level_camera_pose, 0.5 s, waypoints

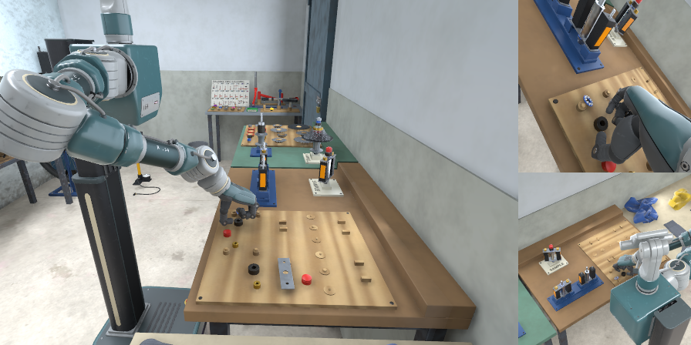R -51 433 689, 1 100 0, 88 -1 48, 21, tips 17 22 107, 17 72 107, 6 44 74, -10 40 66, -22 39 59. Base. Camera 440, 0 38 92, 100 -1 0
R487608422501600500588499548021t500500500i500500500m500500500r500500500l500500500 B500500500

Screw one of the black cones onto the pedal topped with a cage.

R487610422500600500588500548020t500500499m499500500
